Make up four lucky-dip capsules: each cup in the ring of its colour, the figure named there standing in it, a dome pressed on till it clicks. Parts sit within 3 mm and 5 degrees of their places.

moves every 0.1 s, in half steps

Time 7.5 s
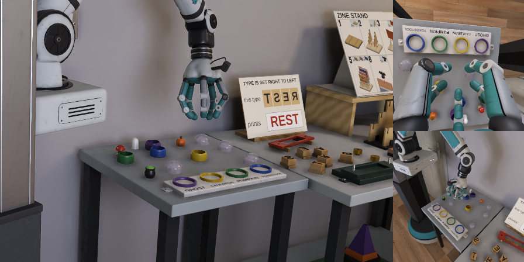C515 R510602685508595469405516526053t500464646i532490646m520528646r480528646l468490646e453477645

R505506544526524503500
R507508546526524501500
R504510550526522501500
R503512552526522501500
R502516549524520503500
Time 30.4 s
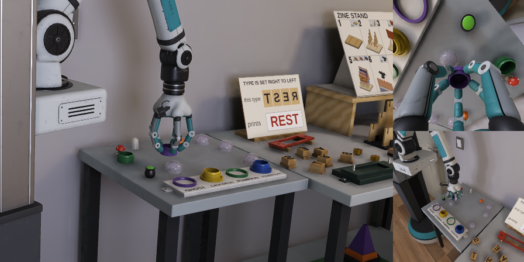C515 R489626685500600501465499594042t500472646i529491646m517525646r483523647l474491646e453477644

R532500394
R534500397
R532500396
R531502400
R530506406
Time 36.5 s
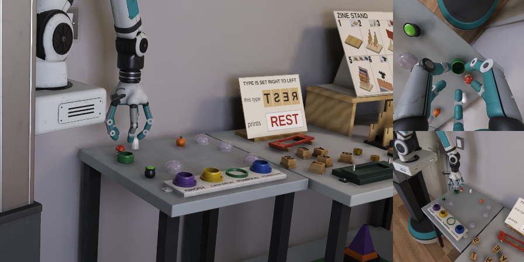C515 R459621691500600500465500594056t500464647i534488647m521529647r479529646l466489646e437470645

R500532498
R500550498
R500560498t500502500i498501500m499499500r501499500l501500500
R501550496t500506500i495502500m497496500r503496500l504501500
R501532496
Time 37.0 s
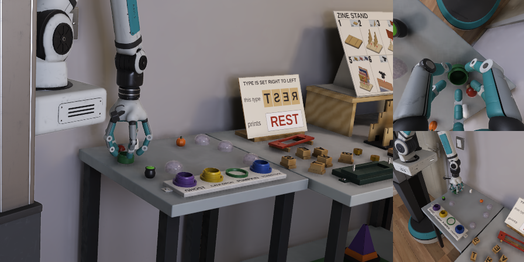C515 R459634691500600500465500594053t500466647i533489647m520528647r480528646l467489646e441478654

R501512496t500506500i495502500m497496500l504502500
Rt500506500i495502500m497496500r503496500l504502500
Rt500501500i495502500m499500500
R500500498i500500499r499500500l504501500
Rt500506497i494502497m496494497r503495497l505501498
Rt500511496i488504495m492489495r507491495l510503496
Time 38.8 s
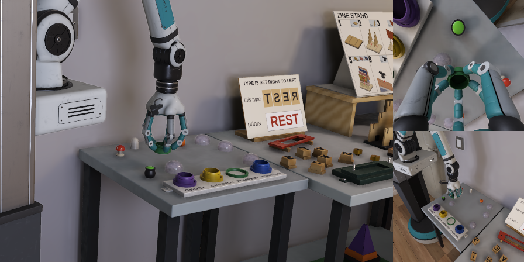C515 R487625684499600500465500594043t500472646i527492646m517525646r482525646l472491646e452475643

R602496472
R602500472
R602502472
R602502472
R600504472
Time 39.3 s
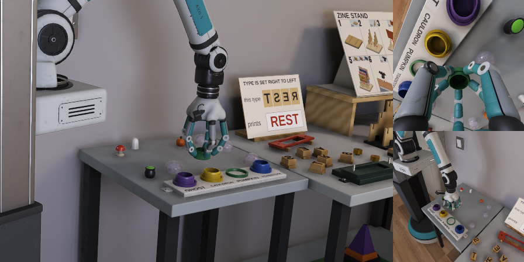C515 R514625677499600500465500594043t500472646i527492646m517525646r482525646l472491646e465482639

R596508473
R589510476
R568512479i485504494m492485494r510488494
R544512487
R522506494
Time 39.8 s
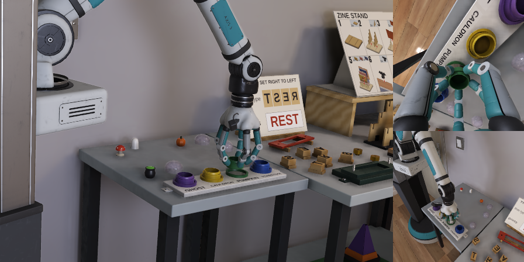C515 R534628672499600500465500594043t500472646i528491646m518525647r483525646l472491646e476490637

hold
hold
R498498498
hold
Ri484505493m490486492l513503494
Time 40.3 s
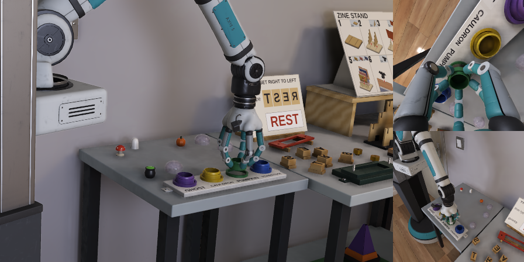C515 R536629671500600500465500594043t500472646i528491647m518524647r483525646l472492646e477490637

hold
hold
R498506500
R500512500
R500514500
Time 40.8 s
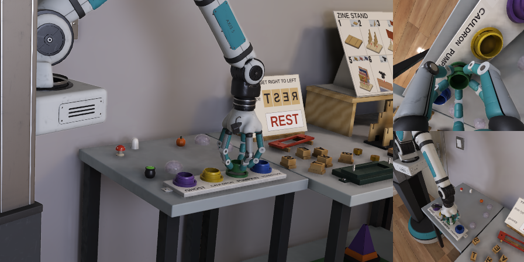C515 R536631672500600500465500594043t500472647i528491647m518524647r483525646l472491646e477491638

R498514498
R496512497
R498508498
R498504498
hold
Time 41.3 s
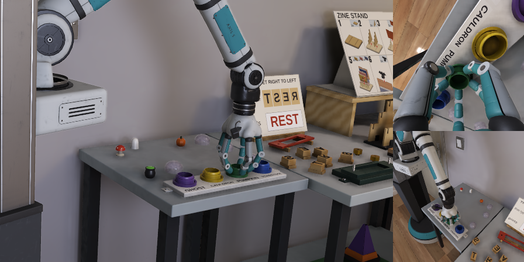C515 R536633671500600500465500594043t500472647i528491647m518524646r483525646l472491646e478493638

hold
Rt500506498i492503497m495493497r504494497l507502497
R500498500t500501500i499500500m500499500r501500500l501500500
Rt500499500i501500500m501500500r500501500l499500500
Rm501500500
Rt500499500i501500500m500500499r499500500l499500500
Rm500501500r499501500
R498498498t500495500i505498500m503504500r497504500l495498500
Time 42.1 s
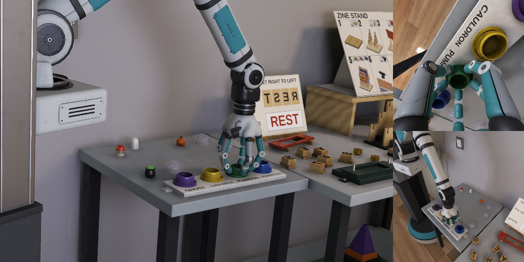C515 R536633671500600500465500594048t500470647i530491647m519526647r481527646l470491646e478493638

Rt500493499i505498499m503505500r497504500l495498500
Rt500495499m502503499
R498496498t500502500i497501500m498497500r501498501l501500501
R498484500t500501500i498500500m499498500r501498500l501500500
R495470505t500505499i493502498m496494498r504494498l506502498
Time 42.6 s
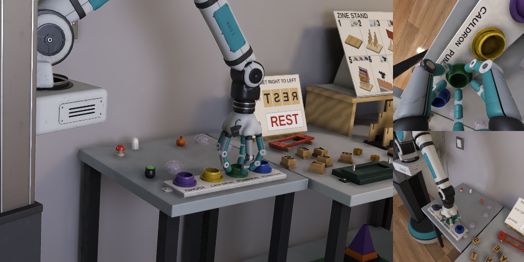C515 R536631672500600500465500594052t500466647i532490646m520528647r480528647l467489646e478492638

R482458527t500502500i499500500m499499500r501498500l502501500
R469454551t500501500i498501500m499498500r501498500l502501500
R458462573t500505498i494502498m496494498r504494498l506502498
R450476584t500501500i500500501m500500501r500499500l501500500
R449484587t500503499i497501499m498497499r503497499l503501499
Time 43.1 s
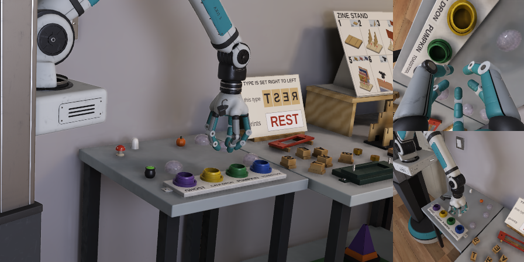C515 R527623686500600500465500594041t500471645i527491645m517523645r483523645l473491645e470488643

R449488587t500498502i503499502m502503502r498503502l497499502
R447492587t500498501m501502501r499502501
R447494587l498499501
R447496587
R449496587i501500500
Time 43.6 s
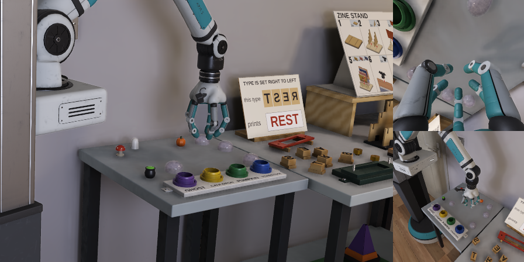C515 R512621713500600500465501594047t500468647i529490647m518525647r482525647l470490646e463490654

R449496587
R449498585
R450500584
R453502578
R465502560
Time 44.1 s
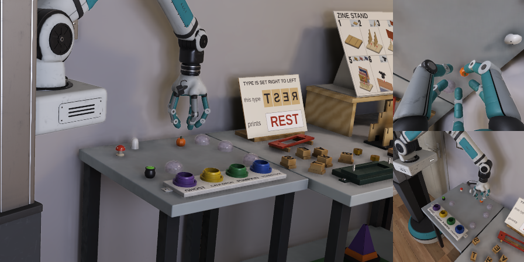C515 R500621733500600499465501594047t500468647i530490647m518525647r482525647l470490646e456497665

R478502538
R488500516
hold
hold
hold
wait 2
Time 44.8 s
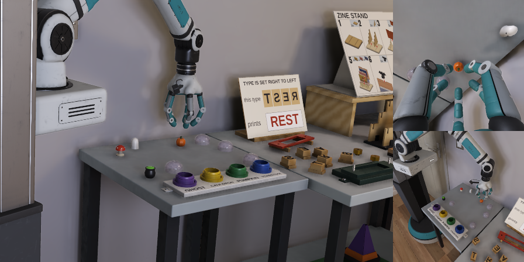C515 R497622739500600500465500594047t500468647i530490647m518525647r482525647l470490646e455499668

hold
R501496496
hold
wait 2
R501512496t500503500i496501500m498497500r502497500l503501500
R501530496t500505500i495502500m497496500r503496500l504501500
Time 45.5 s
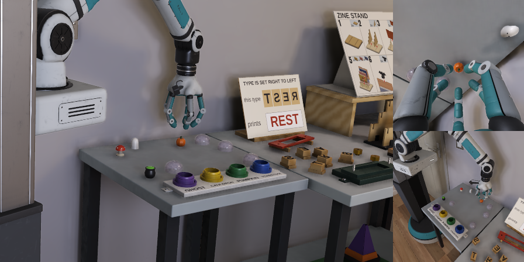C515 R497624739500600500465500594044t500470647i529491647m518524647r482524647l471491646e455499668

R501548496t500505500l504501500
R500556498t500502499i496501498m498497498r502497499l503501499
R500546498t500505498i491503497m495493497r505493497l508503497
R500530498t500503500i497501500m498497500r502498500l502501500
R500512498t500503501i497501501r502497501l502501501
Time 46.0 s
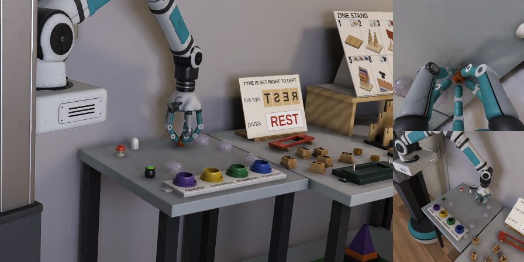C515 R497635739500600500465500594030t500476646i521493646m513518646r487518646l477493645e457507671

R501502496t500502501i498500501m499499501l501500501
Rt500504501i496501501m498497501r502497501l503501501
Rt500505500i496501500r503496500l504501500
Rt500505500i500501500m497496500r502497500l504501500
Rt500506500i501500499m500500499r500500499l505502500
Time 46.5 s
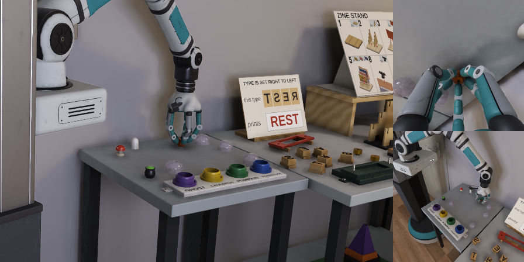C515 R497635739500600500465500594025t500480647i519493647m512517647r488517648l480493646e457507671

Rt500500499
Rt500502499i497501499m498496498r503496498l502501499
R498496498t500505497i492503497m494491496r506491496l505501497
R498484498t500507497i490504496m492489495r508490495l507502496
R504470491m493491495r507491495
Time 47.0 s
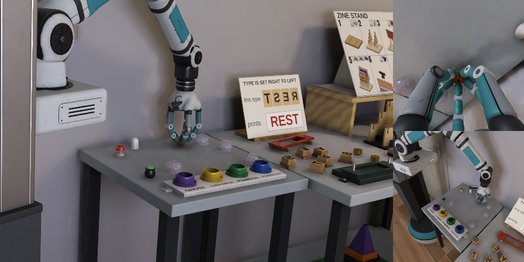C515 R497633739500600500465500594022t500482647i518494646m511515647r488515647l482494646e457506671

R517458469t500507497l507503496
R530454445i493503496m495493496r506493496
R542462425l506503496
R549476414t500506497
R552486409l505502497
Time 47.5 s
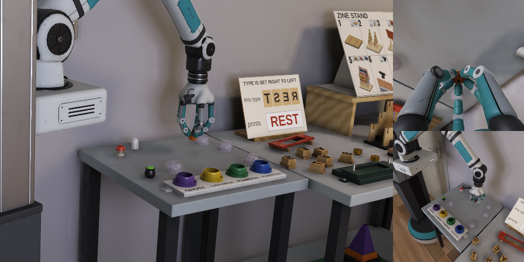C515 R507625722500600500465500594022t500482647i518494646m511516647r488516647l483494645e460495661

R552488409
R552490409i494503497
R552494409
R550496408
R550496408
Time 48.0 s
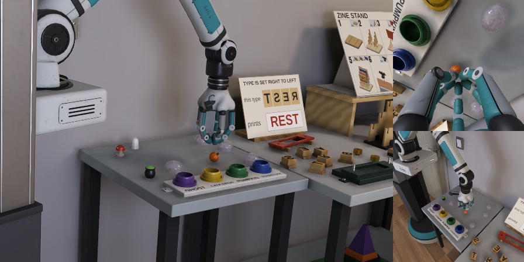C515 R519623700500600500465500594011t500486645i513496644m508511644r492511644l486495644e466489650

R552496409t500502499i496501498m497496498r503496498l503501499
R550498408t500497502i504498503m502504503r497503503l495499503
R549500412t500500502i501499503m501501503r499501503l498500503
R546500418t500501502i501500503m500500503r500500503l499500503
R536502436t500503501i498501501m498498501r502498501l502501501
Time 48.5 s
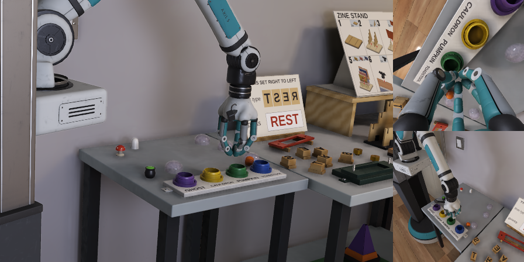C515 R534623675500600500465499594010t500487646i514495647m508511647r492511647l485495647e473487638

R523502458t500504500i496502500m497496500r503496500l504501500
R510502480t500505500i495502500m497495500r504495500l505501500
Rt500505500i495502500m496495500r504495500l505501500
Rt500505500i494502499m495494501r505494501l506502500
R498498498t500506499i491503501m495494500l507502499
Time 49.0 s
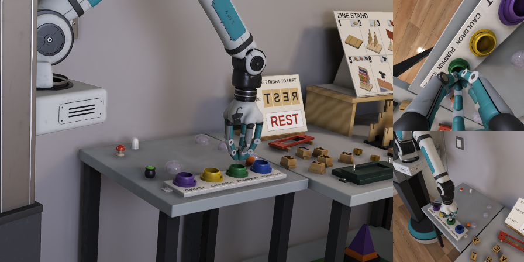C515 R536624671500600500465500594004t500491648i512496648m507508650r494508650l488496648e475488636

R498498498m495494499l509503501
Rt500505497i491503497m494492496r506493496l509503498
R496488499t500501498i495501496m497496497r503496497l505502498
R490476498t500491499i507497498m504506498r496506499l490497500
R465470493t500480499i517495497m512515498r489515497l482494498
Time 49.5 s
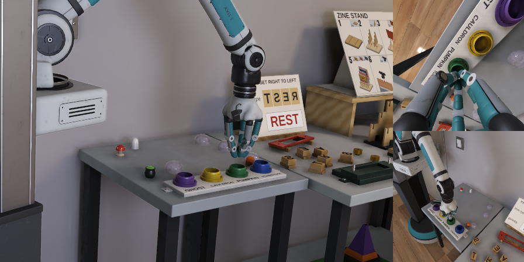C515 R535621671500600500465500594009t500487648i513495650m507510650r493509650l486495651e473486635

R431474486i515496496m512517498r488517498l482494498
R408480483t500485499i515495497m510514497r490515497l487496496
R397488483r494508498
R395494482
R394498480t500499500
